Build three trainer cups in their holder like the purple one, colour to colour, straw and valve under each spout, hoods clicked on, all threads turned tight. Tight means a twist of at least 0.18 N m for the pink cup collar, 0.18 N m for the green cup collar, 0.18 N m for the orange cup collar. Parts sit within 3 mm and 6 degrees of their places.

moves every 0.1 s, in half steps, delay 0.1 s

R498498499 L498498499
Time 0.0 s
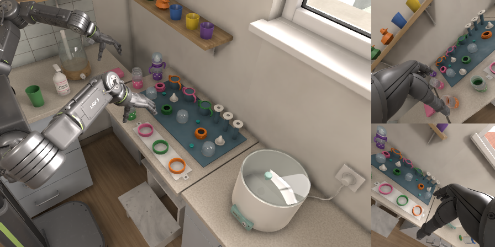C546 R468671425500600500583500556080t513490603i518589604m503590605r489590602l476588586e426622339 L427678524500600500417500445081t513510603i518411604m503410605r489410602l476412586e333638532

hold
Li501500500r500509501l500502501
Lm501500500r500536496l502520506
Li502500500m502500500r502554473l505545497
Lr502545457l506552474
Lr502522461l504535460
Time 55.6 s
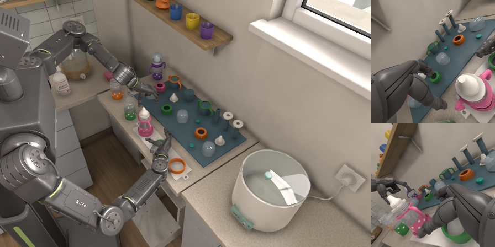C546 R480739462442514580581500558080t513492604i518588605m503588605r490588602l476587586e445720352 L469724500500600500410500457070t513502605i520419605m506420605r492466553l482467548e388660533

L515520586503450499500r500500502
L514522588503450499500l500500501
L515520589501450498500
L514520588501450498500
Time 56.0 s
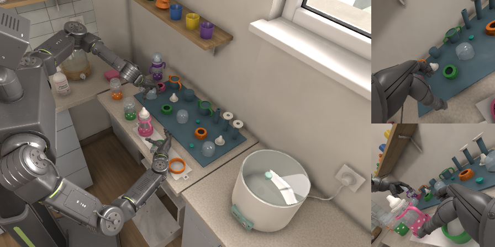C546 R481739462442514581581500558080t513492604i518588605m503588605r490588602l476587586e445720353 L472728516500600500427500432069t513502605i520420605m506420605r492466555l482468550e389661533

L515520586501452498500
L515520586502452501500e530506491
L514520588502450501500e537504488
L515518589503450499500
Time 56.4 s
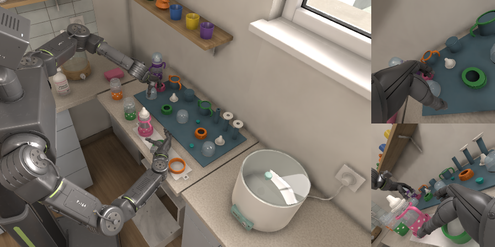C546 R480739462443514581581500558080t513492604i518588605m503588605r490588602l476587586e445720352 L474732533500600499452499412069t513502605i520420605m506420605r492466555l482468550e394663532

L514518588503450499500
L515520586503450499500
L515520586503450499500
L514524584503452499500
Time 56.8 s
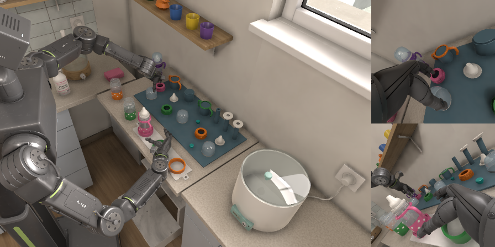C546 R480739462443514581581500558080t513492604i518588605m503588605r490588602l476587586e445720352 L477736549500600499480499402069t513502605i520420605m506420605r492466555l482468550e402665529

L514534574501454498500
L511542560501458498500
L507532536503470499500
L502516516
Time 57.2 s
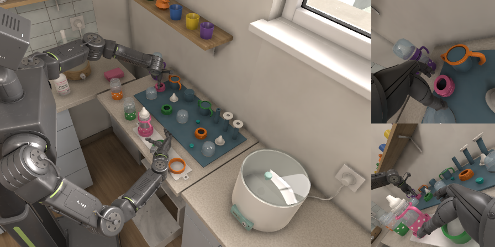C546 R481739462443514581581500558080t513492604i518588605m503588605r490588602l476587586e445720352 L479741561500600499504499400069t513502605i520420605m506420605r492466555l482468550e409669524

hold
hold
hold
hold
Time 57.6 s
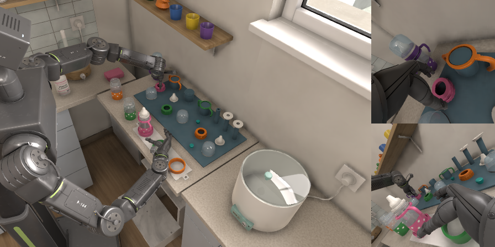C546 R480739462443514581581500558080t513492604i518588605m503588605r490588602l476587586e445720352 L479744564500600500511500401069t513502605i520420605m506420605r492466555l482468550e412672522

hold
hold
L499496494
hold
hold
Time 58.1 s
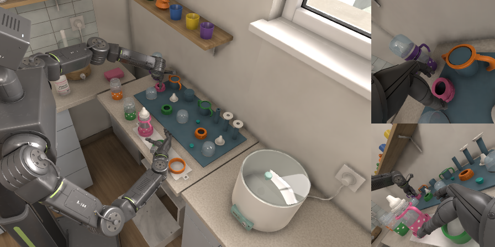C546 R481739462442514581581500558080t513492604i518588605m503588605r490588602l476587586e445720352 L479744563500600500511500401069t513502605i520420605m506420605r492466555l482468550e413672522

hold
R481498521 L499528497
R465498546 L499552497
R444498573 L499550497498500499500
R437500585 L497528498
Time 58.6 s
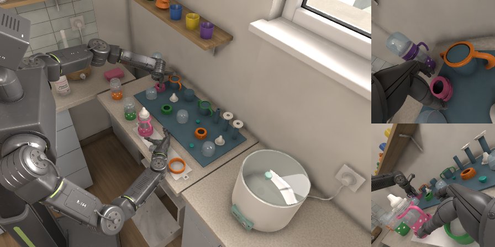C546 R478739465443514581581500558080t513492604i518588605m503588605r490588602l476587586e445721354 L480747563500600500511500401069t513502605i520420605m506420605r492466555l482468550e414674520

R438498579 L497506498
R448498564
R469498537
hold
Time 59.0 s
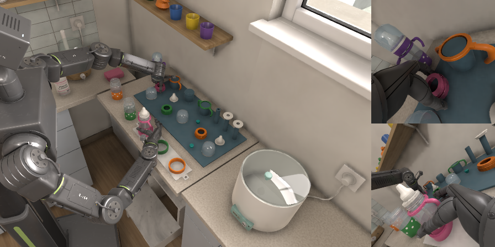C546 R468739478442514581581500558080t513492604i518587605m503588605r490588602l476587586e443722363 L479751563500600499511499401069t513502605i520420605m506420605r492466555l482468550e415676519

hold
hold
hold
hold
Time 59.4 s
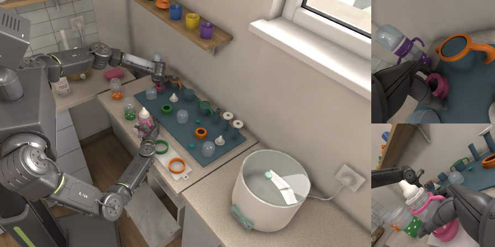C546 R467739481443514581581500558080t513492604i518587605m503588605r490588602l476587586e442722365 L480751563500600500511500401069t513502605i520420605m506420605r492466555l482468550e415676519

hold
hold
L497496498
hold
hold
L497498498
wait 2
Rt500505501i500494501m500494500r500495500l500497502 Lt500495500i500507500m500506500
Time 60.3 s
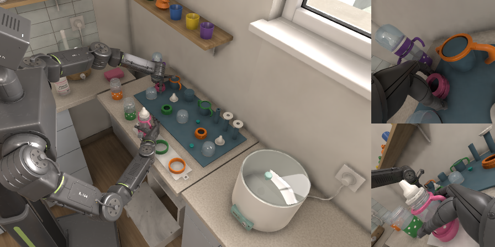C546 R467739481442514581581500558080t513492604i518587605m503588605r490588602l476587586e442722365 L479751563500600500511500401069t513502605i520420605m506420605r492466555l482468550e414676519

Rt500511501i500489501m500489500r500489500l500493504 L498496496500502500500t500489500i500512500m500512500
Rt500513500i500488500m500488500r500488500l501492504 Lt500489500i500513500m500512500
Rt500510499i500490499m500488500r500488500l501491504 Lt500489500i500513500m500512500
Rt500509499i500491499m500488500r500488500l501490502 Lt500496500i500502500m500501500
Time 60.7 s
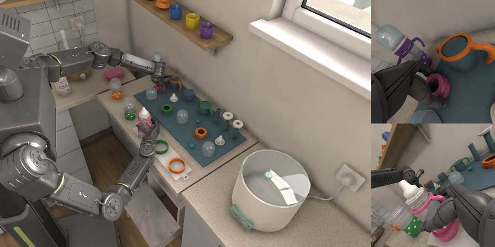C546 R467739481442514581581500558057t513504605i518574605m503575605r490575602l477579590e442722365 L479751563500600499510499401055t513497605i520429605m506430605r492466555l482468550e414676520

Rt500511500i500488500m500488500r500488500l500489501 L499494497t501485500i499505500m500504499r500500498l500499498
Rt500507500i500498500m500500499r500500499l500494500 L498472496502506501500t502474497i499508499m499507498l501500498e493480507
R497498498t501517499i500496500m500499499r500499500 L497446491502514501500t502473497i499511499m499510498r500500497e480462523
Rt502527497i499492500m500497499r500498500 L492422476500524500500i499514499m500512498l501500498
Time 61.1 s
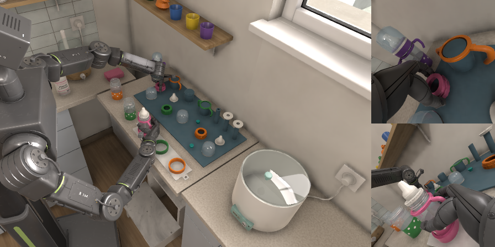C546 R467739481442514581581500558053t513506604i518572605m503572605r489572602l477569592e442722365 L480748563500600500507500400053t513494605i520428605m505429605r492466553l483467548e413673521

Rt501528495i499487499m500494499r500497500 L488414456500530500500r500500498
Rt501526496i500486499m500492499 L484418427500536500500r500500498l500500498
Ri500485499 L481430401500540500500r500500498l500500498
L479440383497544501500
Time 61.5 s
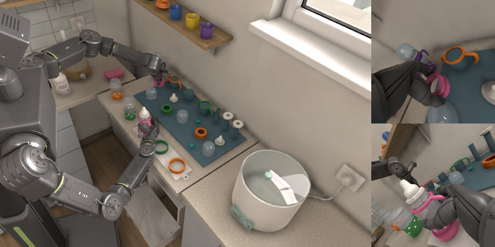C546 R466739481442514581581500558052t513508605i517573605m503573605r489572602l477569592e442722365 L478736555500600501491501400053t513494605i521429605m506429605r492466551l483467546e405666527

L477446375497544501500r500500498l500500498e455466521
L477446372497544501500e472458513
Re497498505 L475448371499544502500e483450508
Re505494503 L476448369499544502500r500499498l500499499e491446503
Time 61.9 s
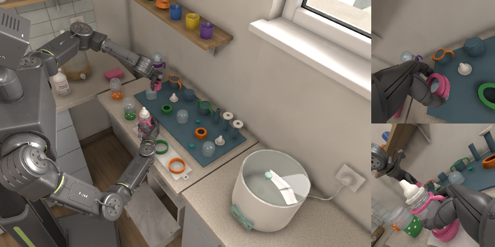C546 R467739481442514581581500558052t513508605i517572605m503573605r489572602l477569592e442722365 L475726535501600500465501406053t513494605i521429605m506429605r492466549l482467544e396660531

L475450371499544502500e494452501
L475450371499544502500e501458498
L475450371499546502500e509458494
L476450369499546502500r499499499l500499499e519458489
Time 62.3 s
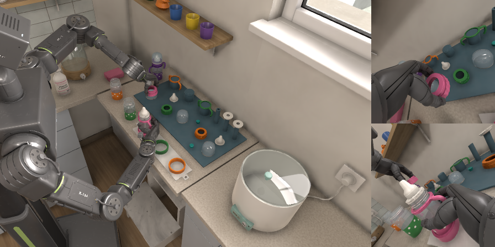C546 R467739481442514581581500558052t513508605i517572605m503573605r489572602l477569592e443722365 L471718513501600501442501418053t513494605i521429605m506429605r492465548l482466543e395652532

L477450372499544502500e523450487
L478456380499540502500e532452480
Rt500525495r501496500 L480466393499536502500e533460479
L484486415499530502500e531478482
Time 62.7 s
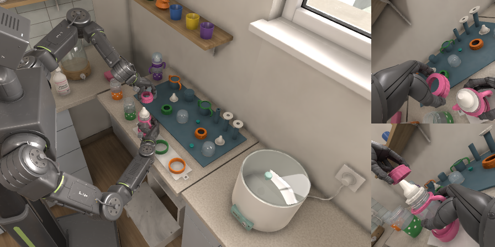C546 R467739481442514581581500558052t513508605i517572605m503573605r489572602l477569592e443721365 L468710492501600501424501435053t513494605i521429605m506429605r491464547l482465543e398644529

L487508436497524501500e525496488
L492536461497516501500
L494552480497510501500
L497544493500506500500
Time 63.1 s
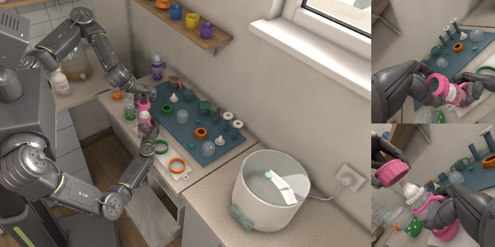C546 R466739481442514581581500558051t513508604i517572605m503573605r490572602l477569592e443721365 L466714482500600500416500446053t513494605i521429605m506429605r491464547l482465543e404643527

L498524496
hold
hold
hold
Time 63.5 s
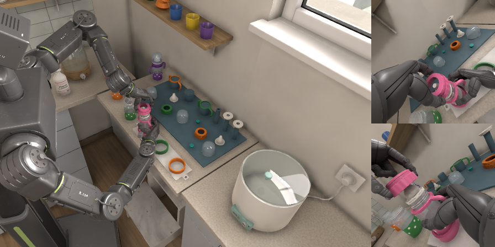C546 R467739481443514581581500558051t513508604i517572605m503573605r490572602l477569592e443721365 L466717482500600500415500448053t513494605i521429605m506429605r491464547l482465543e404645527

L498516499
L498532499
L498538499
L499532497
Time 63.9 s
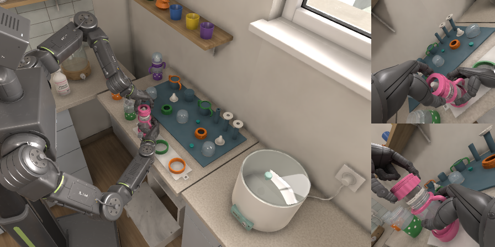C546 R466739481443514581581500558051t513508604i517572605m503573605r490572602l477569592e443721365 L466720482500600500415500448053t513494605i521429605m506429605r491464547l482465543e405646527

L499526497
L497524498e511508495
L497516498
hold
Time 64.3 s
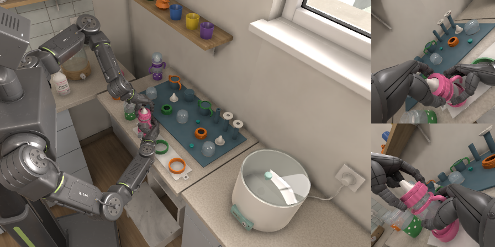C546 R467739481442514581581500558052t513508604i517572605m503573605r490572602l477569592e443721365 L466726482500600500415500448053t513494605i521429605m506429605r491464547l482465543e407649526

hold
hold
L499500497499546502500e461508520
L501500496499592502500e421524536
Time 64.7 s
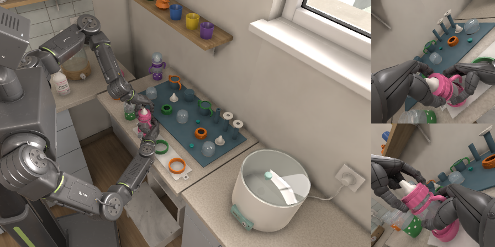C546 R467739481442514581581500558052t512508604i517572605m503573605r490572602l477569592e443721365 L466726482500600500412500452053t513494605i520429605m506429605r491464547l482465543e406649527

L497500498499626502500e401528540
L496500499498634499500
L498500499498624499500
L499500497497610498500e490470501
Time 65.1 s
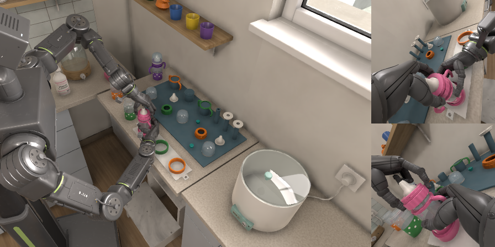C546 R466739481442514581581500558052t512508604i518572605m503573605r490572602l477569592e443721365 L466726482498600501401498515053t512494605i520428605m505429605r491464547l482465543e394652532

L501500498498598499500e504486498
L501500498498594499500t503475497i498515499r500499500e507520500
L501500498498596499500e516548498
L499498497497602501500
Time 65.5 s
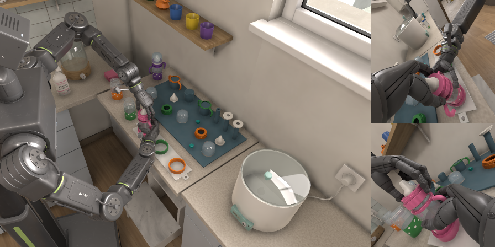C546 R466739481443514581581500558051t512508604i517572605m503572605r490572602l477569592e443721365 L466726482499600501427498568053t514494605i520428605m506429605r491464547l482465543e392650532

L498498496497616501500
L499498494497628501500
L498500492497638501500e594522459
L497498493497640501500e603510449
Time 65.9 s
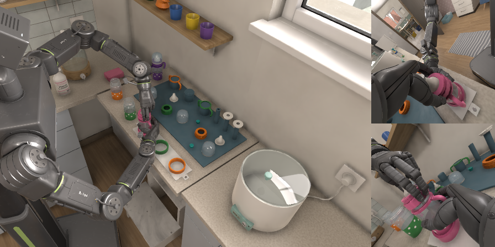C546 R466739481443514581581500558051t512508604i517572605m503572605r490572602l477569592e443721365 L466726482500600501486499599053t514494605i520428606m505429605r491464547l482465543e399657530

L497498493497640501500t500475496i499515498e611484437
L497498493499626502500e605456428
L498498496500586500500
hold
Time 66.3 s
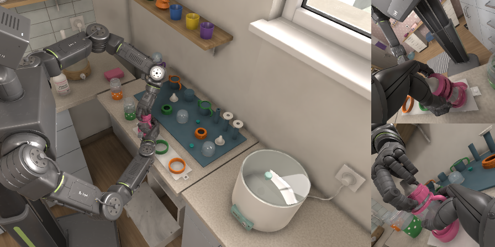C546 R467739481443514581581500558051t512508604i517572605m503572605r490572602l477569592e442721365 L466726481500600499560500580053t514495605i520429605m505430605r491464547l482465543e416656521

R497498498500498500500
hold
L498498499502500501500t499474497
hold
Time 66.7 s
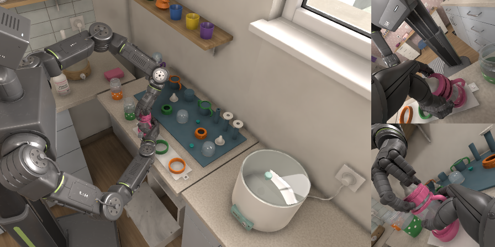C546 R466739481442514580581500559051t513508604i517572605m503573605r490572602l477569592e443721365 L466726482500600500568500573053t514494605i520429605m505429605r491464547l482465543e420653518

hold
L498498496500502500500t500483499i499509500m500508499e510494492
Lt501496500i500502500m500502500
Lt501501500i500499500m500499500
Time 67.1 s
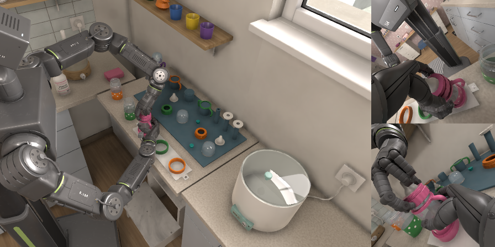C546 R467739481442514580581500559051t513508604i517572605m503573605r490572602l477569592e443721365 L466726481500600500568500573054t513495605i520429605m505429605r491464547l482465543e420653518

L498498499500494500500t501501500i500499500m500499500
L498498499500460500500t500502500i500498500m500498500
L498498499501420498500t500502500i500498500m500498500e451500537
L497498498500388500500t500505500i500494500m500493500r500500501l500500501
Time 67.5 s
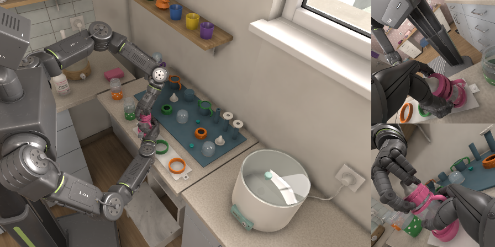C546 R467739481442514580581500559051t513508604i517572605m503573605r490572602l477569592e443721365 L466726481500600500560500580058t513497605i520426605m505427606r491464547l482465543e420652518

L496498499500376500500t500504500r500500503l500501504
L497496498500372500500t499502500m500496500r500501503e405504553
L498498499500372500500r500502506
L499498497498374499500r500501503l501502503e416504536
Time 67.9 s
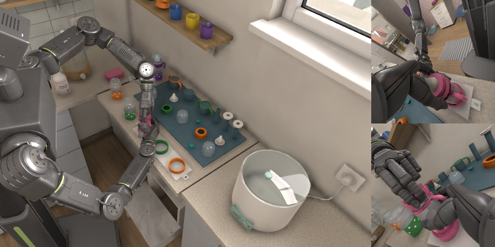C546 R466739481442514580581500559051t513508604i518572605m503573605r490572602l477569592e443721365 L466726482499600501492499600068t513501605i520421605m505421606r491464550l482466546e406651527

L499498497499378497500r500500503l501501503e430498526
L498496496499384497500r500500502e445500519
L497494493499392497500e457514515
Re499498502 L497494491499394497500l500500501e465540510
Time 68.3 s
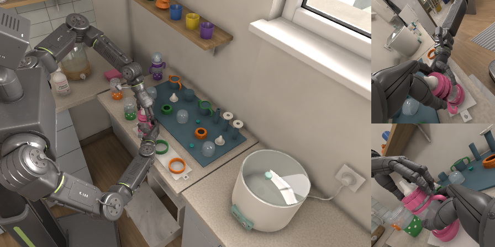C546 R466739481442514580581500559051t512508604i518572605m503573605r490572602l477569592e443721365 L466726482498600501424498565068t512501605i520421605m505421606r492465554l482467549e392652532

Re499500504 L499496494499388497500r500501501e482552505
L501496498501378496500
Rt502526496r499496500 L503496499502372494500
L504494498502374494500e566520479
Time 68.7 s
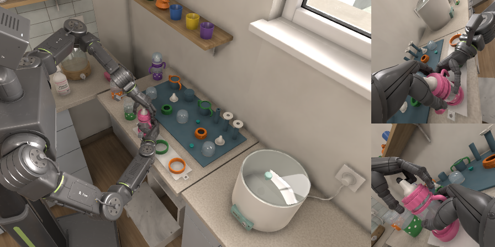C546 R466739481442514580581500559051t512508604i518572605m503573605r490572602l477569592e443721365 L465726482498600500401498511068t512501605i520421605m505421606r492466555l482467550e389658533

L502496497502382497500e588504469
Re500498500 L503496492501388498500e616454452
L498498492502386501500e646386417
L499496497504380501500e655348384
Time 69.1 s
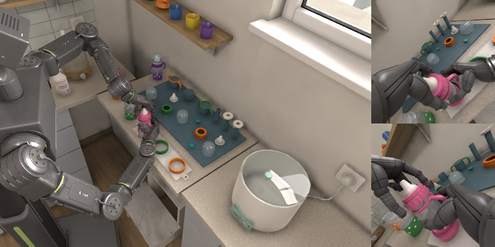C546 R466739481442514580581500559051t513508605i517572605m503573605r489572602l477569592e443721365 L466727480499600497421497438068t512501605i520421605m505421606r492466555l482467550e408654526

L500492507507374500500e637356365
L499490509509378501500e603396374
L498492503506412502500e563442412
L497494501
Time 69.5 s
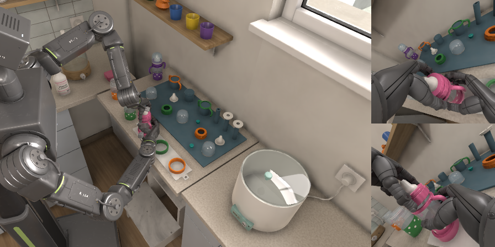C546 R467739480442514580581500559051t513508605i517572605m503573605r489572602l477569592e443721365 L466726481501600499478499402068t512501605i520421605m505421606r492466555l482467550e428635507

hold
hold
hold
Lt500498500i500503500m500502500e503496495
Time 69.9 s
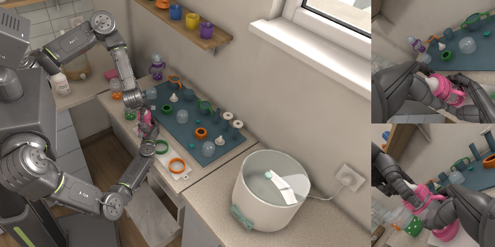C546 R466739481442514580581500559051t513508605i517572605m503573605r489572602l477569592e443721365 L466726482500600500485500401068t512501605i520421605m505421606r492466555l482467550e429634505

L499498497500502500500t500493500i500508500m500508500e505490489
Lt500489500i500512500m500512500
L498498499500508500500t500489500i500512500m500512500
L497500498500546500500t500501500i499500500m500500499
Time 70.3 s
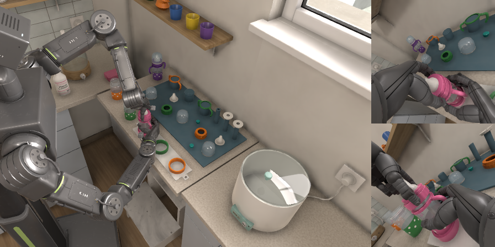C546 R467739480442514580581500559051t513508605i517572605m503573605r489572602l477569592e443721365 L466726482500600500484500401055t513495605i521428605m505428606r492466555l482467550e429632504

L497500498500590500500t500491500i499503500m500503499r500500499e466480530
L497500498500624500500t501481499i499507500m500507498r500500498l501500498e436498568
L495500497500638500500t501474497i499512499m500512498e405532605
L495500497498640499500r500500497e373568627
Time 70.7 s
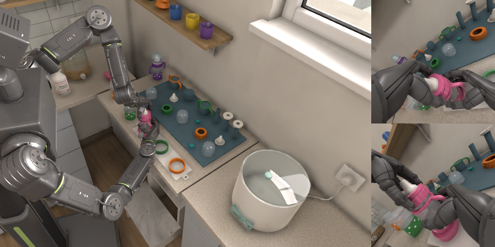C546 R467739480442514580581500559051t513508605i517572605m503573605r489572602l477569592e443721365 L466726481499600500430499429054t513494605i520428605m505428605r492466554l482467548e420632513

L496500499498642499500i499514499m500513498l501500498e356582620
L496500502498642499500r500500498e361576595
L496500502499638497500r500500498l500500498e390556562
L497500501498616496500r500500498l500500498e430526533
